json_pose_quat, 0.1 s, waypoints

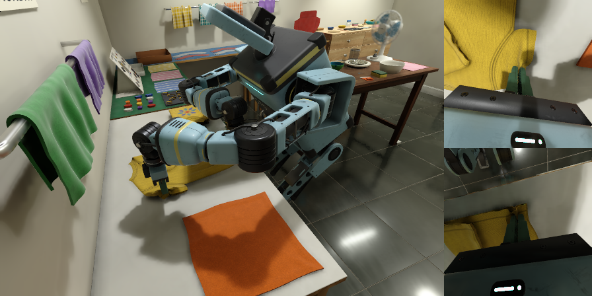R 312 124 798, 0 5 -100, -1 100 5, 4. L 610 208 809, -1 -1 -100, 1 100 -1, 4. Base. Camera 586 809 1349, -25 -79 -56, -94 33 -5
{"right": {"position": [0.312, 0.124, 0.798], "rotation": [0.001, -0.005, 1.000, 0.026], "gripper": 0.004}, "left": {"position": [0.610, 0.208, 0.809], "rotation": [0.005, -0.004, -1.000, 0.003], "gripper": 0.004}, "base": [0.000, 0.000, 0.000]}

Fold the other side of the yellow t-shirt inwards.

{"right": {"position": [0.311, 0.123, 0.803], "rotation": [0.003, -0.006, 0.999, 0.043], "gripper": 0.000}, "left": {"position": [0.609, 0.204, 0.818], "rotation": [0.008, 0.001, -1.000, -0.001]}}
